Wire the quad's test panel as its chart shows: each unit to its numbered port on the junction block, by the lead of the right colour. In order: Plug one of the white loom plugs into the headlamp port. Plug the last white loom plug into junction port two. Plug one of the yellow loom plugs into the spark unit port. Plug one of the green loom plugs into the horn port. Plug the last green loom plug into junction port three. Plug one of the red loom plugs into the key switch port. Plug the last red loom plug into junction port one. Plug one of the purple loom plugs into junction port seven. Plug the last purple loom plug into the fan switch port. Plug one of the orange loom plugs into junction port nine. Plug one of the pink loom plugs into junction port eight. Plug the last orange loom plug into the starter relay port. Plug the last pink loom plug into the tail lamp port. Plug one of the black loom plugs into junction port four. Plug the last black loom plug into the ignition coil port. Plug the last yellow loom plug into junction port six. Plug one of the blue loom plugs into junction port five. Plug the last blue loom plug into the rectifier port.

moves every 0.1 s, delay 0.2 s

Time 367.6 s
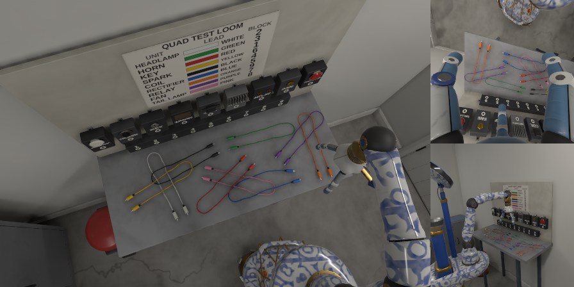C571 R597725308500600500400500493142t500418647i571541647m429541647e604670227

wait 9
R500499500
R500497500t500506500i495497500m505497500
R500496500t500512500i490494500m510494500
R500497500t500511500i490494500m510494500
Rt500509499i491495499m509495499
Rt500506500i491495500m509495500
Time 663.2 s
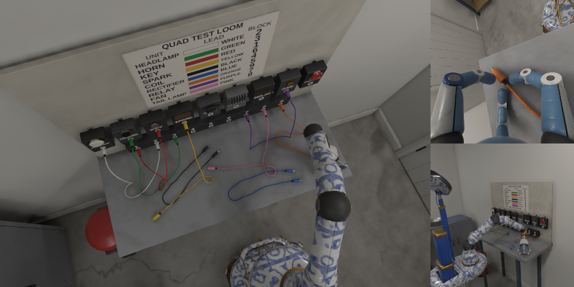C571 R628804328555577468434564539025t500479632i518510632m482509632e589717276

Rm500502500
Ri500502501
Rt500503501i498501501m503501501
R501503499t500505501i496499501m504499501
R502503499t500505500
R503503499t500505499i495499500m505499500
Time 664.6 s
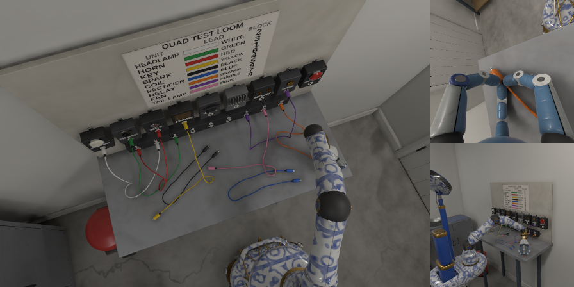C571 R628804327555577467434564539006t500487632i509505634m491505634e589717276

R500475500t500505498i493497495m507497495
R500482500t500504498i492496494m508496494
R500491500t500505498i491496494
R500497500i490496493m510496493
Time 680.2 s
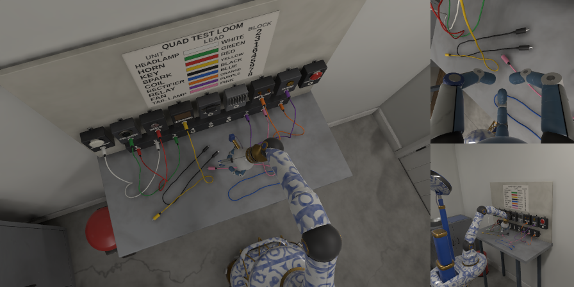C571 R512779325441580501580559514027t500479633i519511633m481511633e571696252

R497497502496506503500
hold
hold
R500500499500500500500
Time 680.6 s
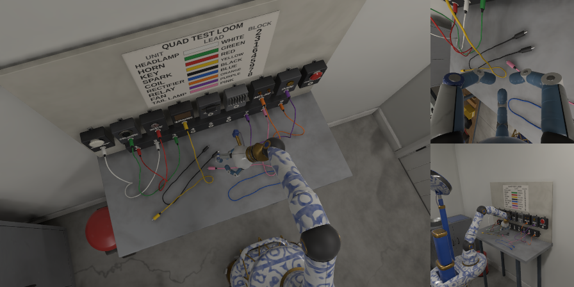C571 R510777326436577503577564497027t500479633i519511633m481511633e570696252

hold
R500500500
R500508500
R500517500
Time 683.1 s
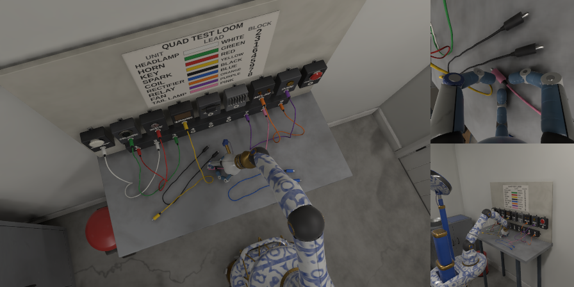C571 R501804326436576502576564499025t500479633i519509632m481509632e565707264

Ri499503501m501503501
Rt500503500i497501501m503502501
R498503500t500505500i495500501m505500501
Rt500505500i495499500
Rt500504500i495499500m505499500
Rt500504500i495499500m505499500
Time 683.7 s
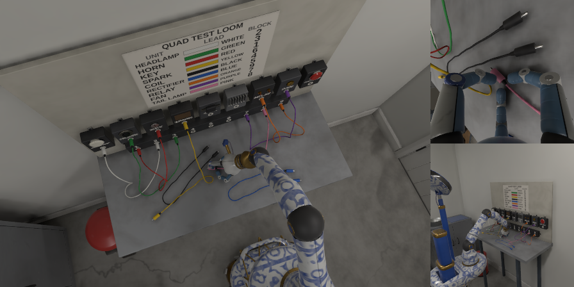C571 R501804326436577502577564499020t500483633i516508633m483507633e564707264

Rt500504500i495499500m505499500
R499502500t500504500i495499500m505499500
R499502500t500499500i495499500m505499500
R499501500i499500500m505498500
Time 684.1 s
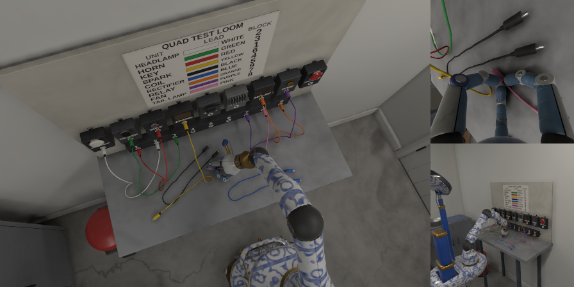C571 R501805326436577502577564499009t500487633i511505633m488505633e564707264

R499494499m502499500
R499486499t500504498i495498496m505498496
R500478500t500505497i493497495m505498495
R501475500t500505498i492497495m506498495
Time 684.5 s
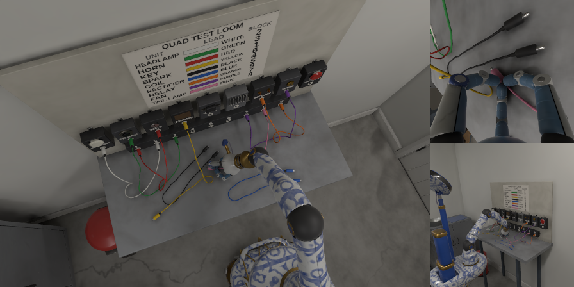C571 R501803326436576502576564498007t500486633i510505633m491504633e564706263

R501482500t500504498i492496495m507497495
R500491500t500504498i491496494m508497494
Ri491495493m509496493
R500499500t500504498i490496493m510496493
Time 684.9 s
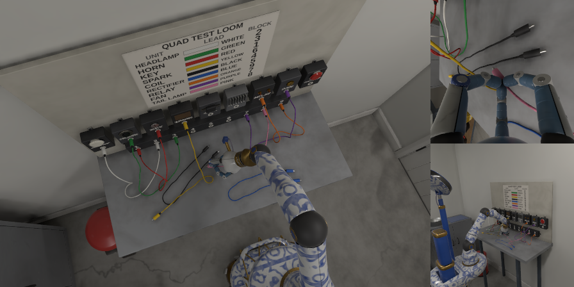C571 R501794326436576502576565499004t500490631i509505633m491504633e565703260

Ri489496493
Rt500504498i489495492m511496492
R501498500t500505498i488495491m512495491
R508488500502503499500t500505497i487494490m513495490
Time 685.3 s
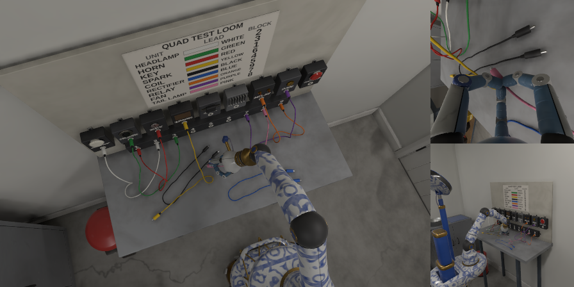C571 R501794326435576502576565499001t500492630i509503632m491503632e565703260

R517477499504506498500t500506497m514494490
R524466497506509497500i486493489m515494489
R529460498507511497500t500507496i485493488m515493488
R532457497508512496500i484493487m516493487
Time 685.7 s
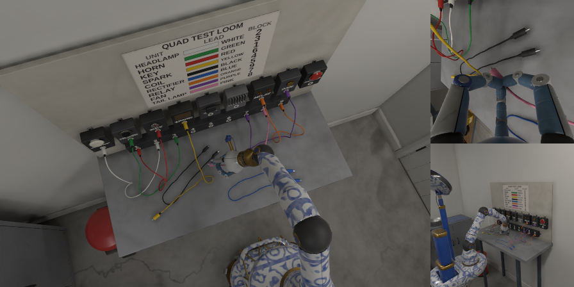C571 R506787326437577509577563496001t500493630i509503633m491503633e568696251

R534458498508512496500t500508495i483492486m517492486
R535459499508512495500m518492485
R537461501509513495500t500509494i482491485
R538463503509513494500i481491484m519491484
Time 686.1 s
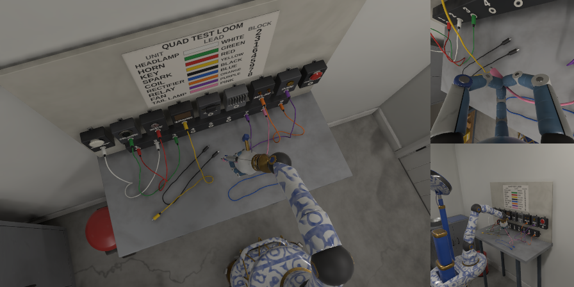C571 R520769326445578530579560490001t500493630i509503633m491503633e575687233

R540466506509514494500t500510493i481491483m520491483
R542471510510514493500t500511493i480490482m520490482
R544476513510514493500t500511492i479490481m521490481
R545483517510515493500
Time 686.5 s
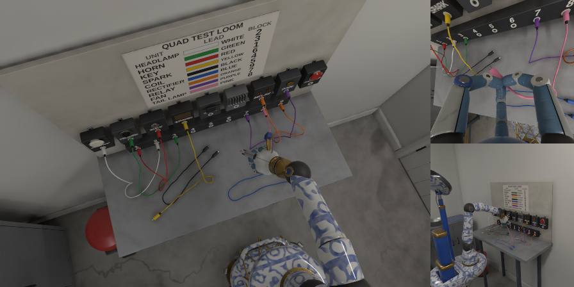C571 R538753328459576551581556482001t500493630i508503633m491503634e582683219

R546490520510515492500t500512491i478489479m522489479
R546497524510514492500
R546502527510513492500t500513490i477488477m523489477
R545507530510513491500
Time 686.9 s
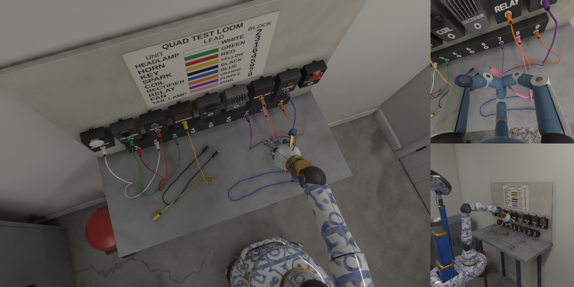C571 R558746336479570568581551473000t500493630i508503634m491503634e584683216

R544511532509513491500t500514490i476488476m524488476
R542513534509512492500t500514489i476487475m525488475
R540514536509512493500
R537514538508511493500
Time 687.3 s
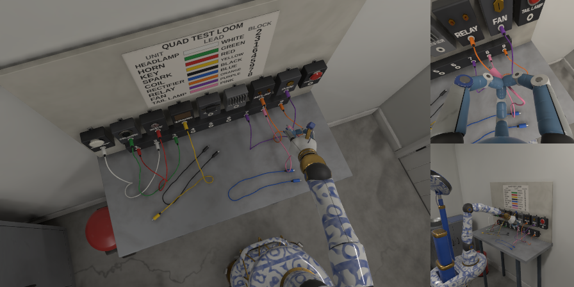C571 R578749350500561579581546464000t500494630i508504634m491503634e581684225

R536512540508510492500
R535511541508510492500
R531510542508509492500
R523510541506507493500e474532544
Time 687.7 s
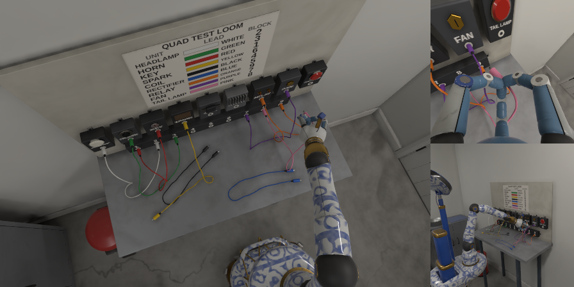C571 R594755366518551584579543457000t500494630i508504634m492503634e568691243

R516509538505506494500t500514489i475487475e482531538
R506508533e487527531
R496507528502501498500m525487474
R495504519
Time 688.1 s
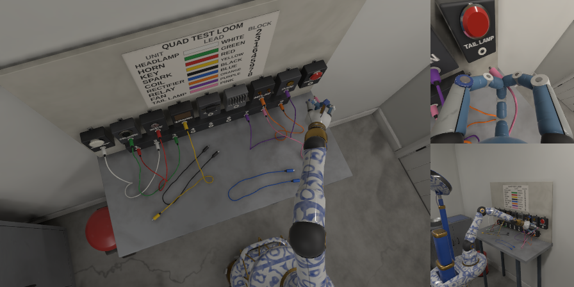C571 R603759383531543585578540452000t500494630i508504634m492503634e561704259

R497502510i475487474
Rt500515488
Rt500512491i478489479m523489479
hold
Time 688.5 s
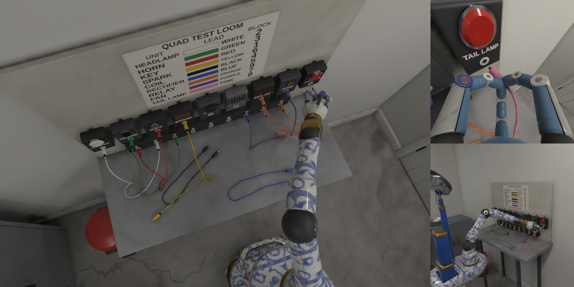C571 R602761390531542585578540452000t500494630i508503634m492503634e560707263

Rm523489478
R500500501t500513490
R498500504500501500500
R497499506501502500500
R496498507501503500500t500510492i480490482m520490482
